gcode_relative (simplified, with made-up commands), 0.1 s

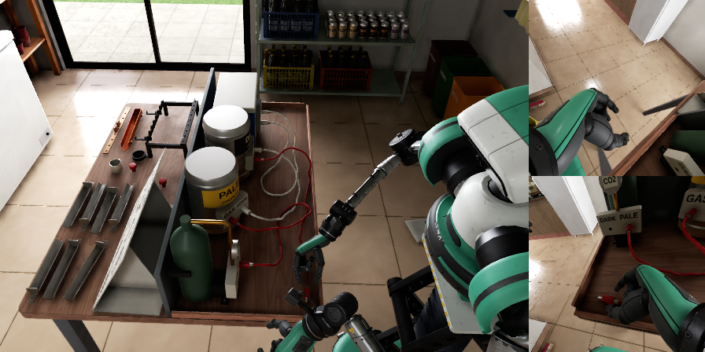R 372 -79 43, -4 73 -69, 98 -9 -15, 16, tips 15 25 124, 15 70 125, 6 43 74, -10 40 66, -22 39 60. L 487 163 163, 53 -51 -68, -33 -86 38, 28, tips 15 -17 125, 15 -76 126, 7 -44 74, -10 -40 66, -21 -39 60. Base. Camera 477 601 1080, 3 -73 -68, -100 -4 0

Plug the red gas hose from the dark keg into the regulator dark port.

T1 G91 G1 X-0.1 Y3.0 Z-4.1 A0.0 B-0.5 C0.5 S10.1
T1 M100 (thumb) 0.0 6.0 -1.0
T1 M100 (index) 1.2 -6.3 -0.9
T1 M100 (ring) 0.0 0.0 -1.0
T1 M100 (little) 0.8 0.0 -1.0
T2 G91 G1 X0.0 Y0.0 Z0.0 A0.0 B0.0 C0.0 S27.7
